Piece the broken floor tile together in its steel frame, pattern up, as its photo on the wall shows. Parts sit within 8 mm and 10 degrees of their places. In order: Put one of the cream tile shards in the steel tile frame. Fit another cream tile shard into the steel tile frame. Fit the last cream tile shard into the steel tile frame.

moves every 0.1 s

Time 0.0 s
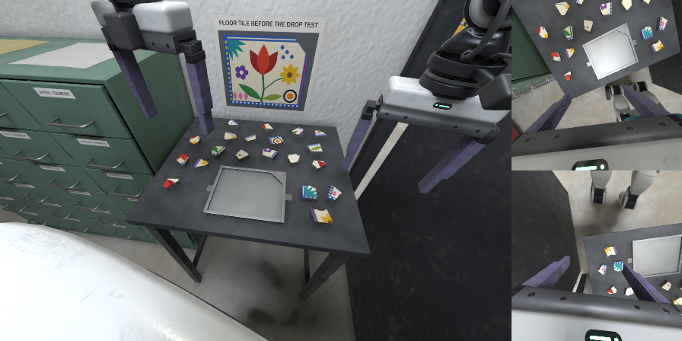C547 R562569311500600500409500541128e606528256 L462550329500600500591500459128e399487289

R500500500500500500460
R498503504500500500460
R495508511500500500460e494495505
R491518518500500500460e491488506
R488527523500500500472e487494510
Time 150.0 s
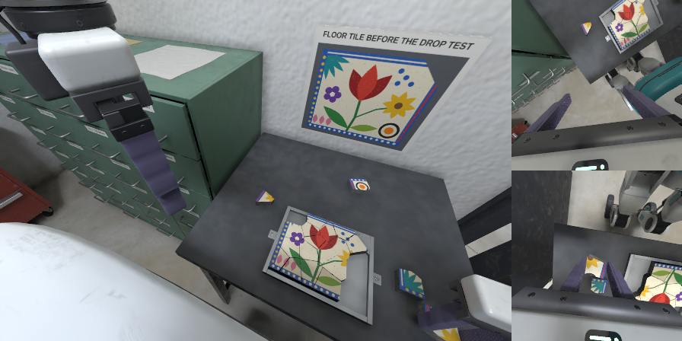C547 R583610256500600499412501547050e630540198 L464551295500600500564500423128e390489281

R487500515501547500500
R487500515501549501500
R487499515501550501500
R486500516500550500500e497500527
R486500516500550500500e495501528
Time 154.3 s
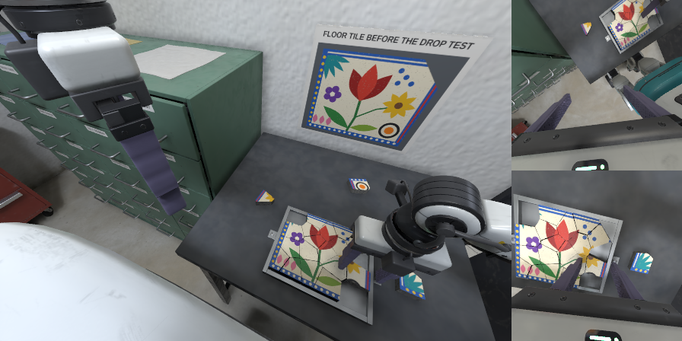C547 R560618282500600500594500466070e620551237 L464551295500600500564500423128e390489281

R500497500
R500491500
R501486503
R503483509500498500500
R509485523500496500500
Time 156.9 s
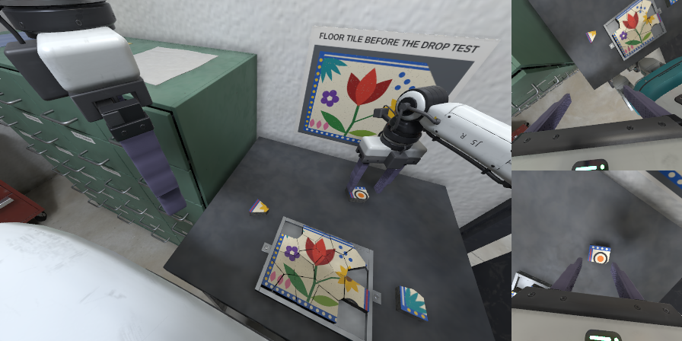C547 R580611335500600499600500495070e597544262 L464551295500600500564500423128e390488280

hold
hold
hold
hold
hold
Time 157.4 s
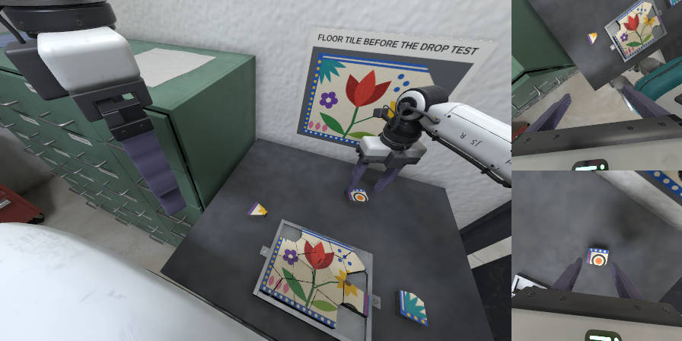C547 R580610336500600500600500495070e598544263 L464551295500600500564500423128e390489281

hold
R500505500
R500510501
R499516500
R499520500
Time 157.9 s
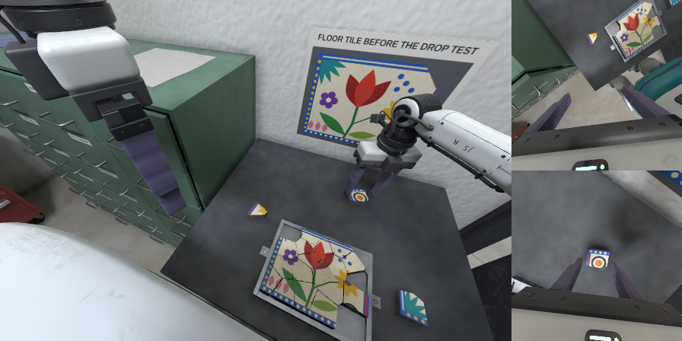C547 R580615336500600500600500495070e597546263 L464551295500600500564500423128e390489281

R500518500
R500512500
R500506500
R500502500
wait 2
R500500500500500500460
R500500500500500500460
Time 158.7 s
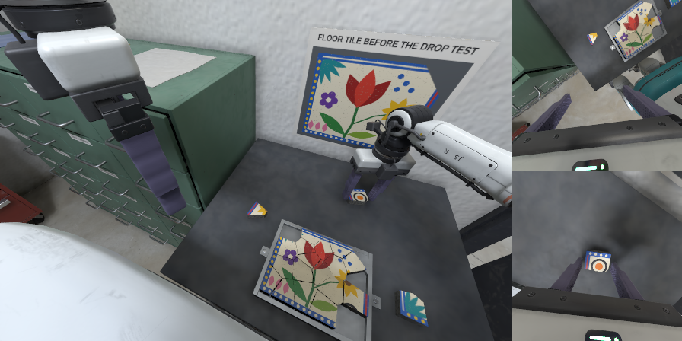C547 R580620336500600500600500495070e597548263 L464551295500600500564500423128e390489281

R500500500500500500460
hold
R500500500500500500490
R500500500500500500490
R500496500500500500490
R500490500
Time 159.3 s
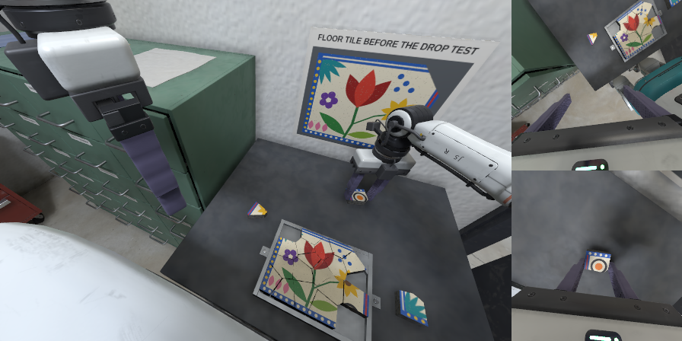C547 R580620336500600500600500495057e597548263 L464551295500600500564500423128e390489281

R499482499500498500500
R498476496500495500500
R494477487500484500500
R489487473500469500500
R484496461500457500500
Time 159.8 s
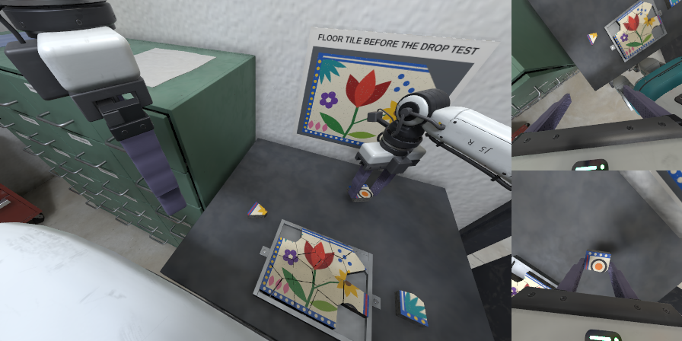C547 R577610330500600501598499520057e603544259 L464551295500600500564500423128e390489281

R481500453499451500500
R479500450499449501500
R478501449498449501500
R479501449498449500500
R479500449499448500500
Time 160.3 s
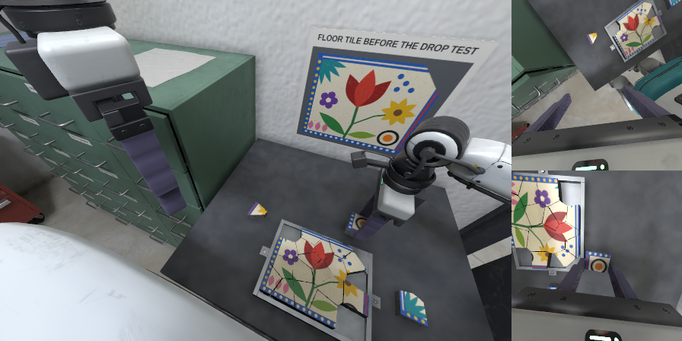C547 R566610303501600501540499592057e615545246 L464551295500600500564500423128e390489281

R478500449499448500500
R478501449498448500500
R479500450498448500500
R479500450499449500500
R479500452499450500500
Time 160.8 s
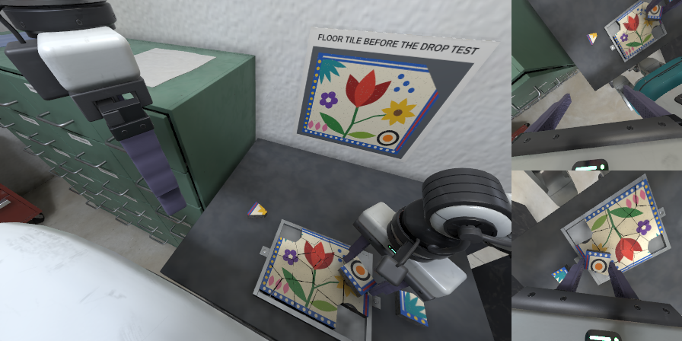C547 R555610276501600501446499584057e620545238 L464551295500600500564500423128e390489281

R481501456498452500500
R486503467498463500500e500499501
R492506481499478501500e499500500
R496506492499490501500
hold
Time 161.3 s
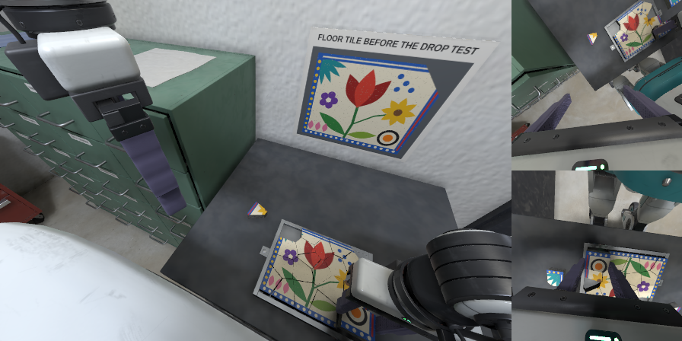C547 R548612261500600500409500542057e620545238 L464551295500600500564500423128e390489281

R499500500500499500500
hold
hold
R501500500
R501502499
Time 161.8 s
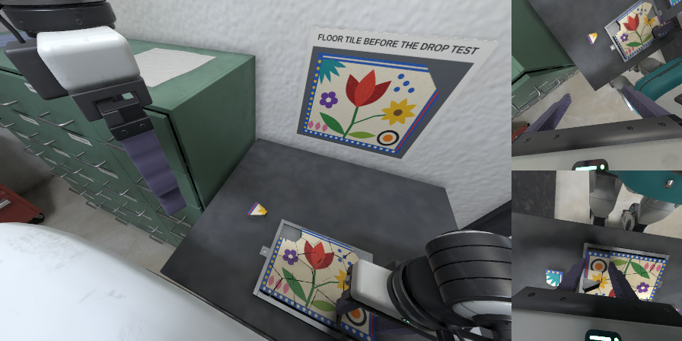C547 R548612261500600500409500541057e620546238 L464551295500600500564500423128e390488281

R500503498
R500504498
R500505500
R500505501
R499504501
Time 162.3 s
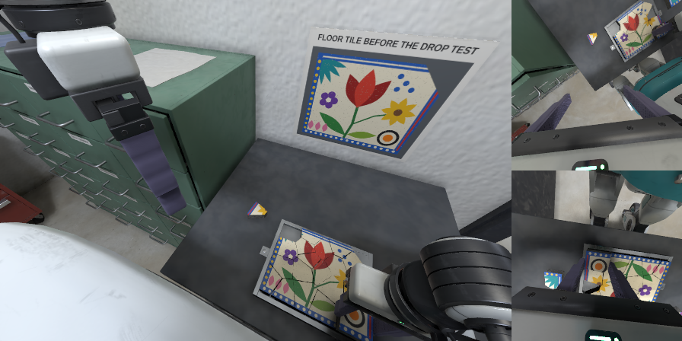C547 R548615260500600500409500541057e620547237 L464551295500600500564500423128e390488281

R499504501
R500504501
R500504501
R500504500
R500503500
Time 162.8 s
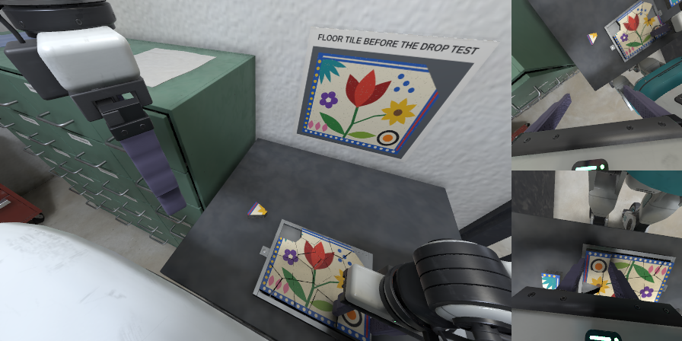C547 R548617261500600500409500541057e620548237 L464551295500600500564500423128e390488281

R500502500
hold
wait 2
R500500500500500500514
R500500500500500500506
hold
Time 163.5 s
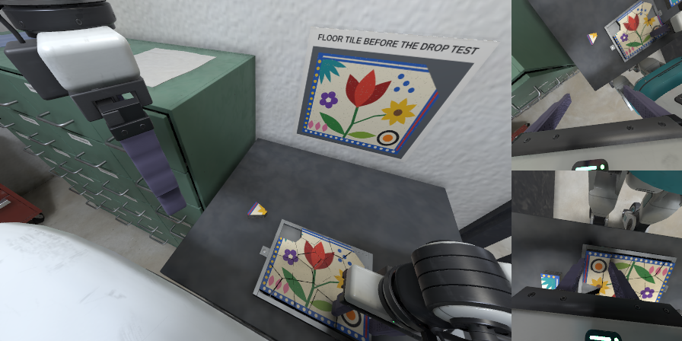C547 R548618261500600500409500541066e620549237 L464551295500600500564500423128e390488281

hold
R500497500
R500491500
R502489500500503500500
R506492500500510500500
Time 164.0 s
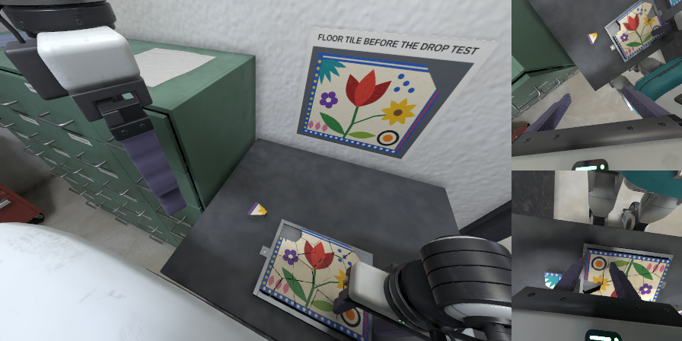C547 R549614261500600500410500544063e620547237 L464551295500600500564500423128e390488281

R515495502500522500500
R526498504500535500500
R533500505500544500500
R536500506500548500500
R537500506499549500500
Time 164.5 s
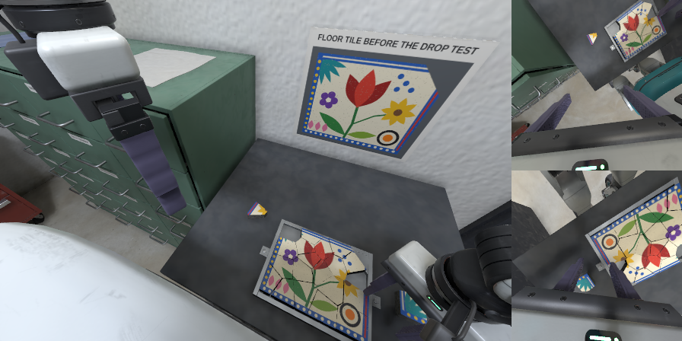C547 R565613263500600500464500593063e626546223 L464551295500600500564500423128e390489281

R538500506500549500500e508492469
R536500505500547499500
R532500505500544499500
R524502503500534500500
R514505502500520500500
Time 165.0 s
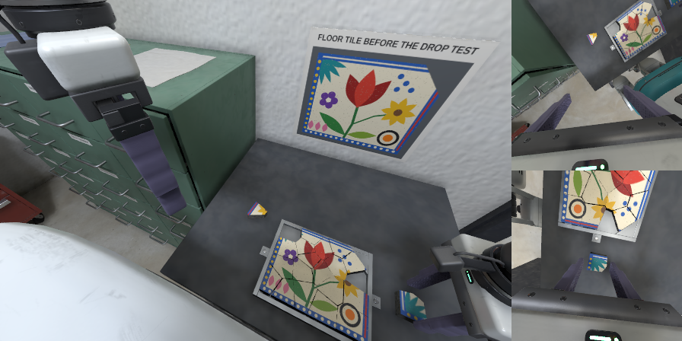C547 R581614266499600500539500592063e630544209 L464551295500600500564500423128e390489281

R506505501500509499500
hold
hold
hold
hold
R499505500
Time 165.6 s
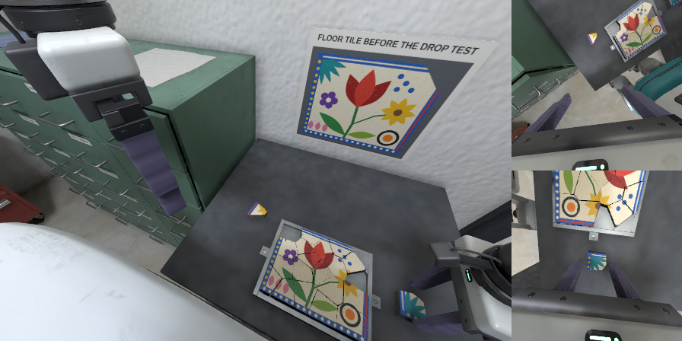C547 R582615266500600500543500590063e630544208 L464551295500600500564500423128e390489281

R499510501
R500512500
R501511500
R500507500
R500502500501499500500
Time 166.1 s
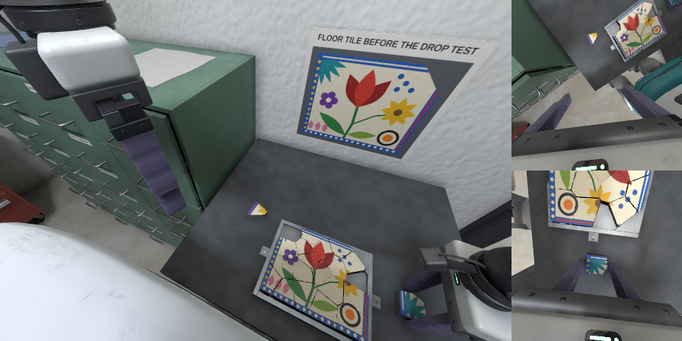C547 R582620266500600500543500590063e629547209 L464551295500600500564500423128e390488281

hold
hold
R500500500500500500460
R500500500500500500460
R500500500500500500460
hold
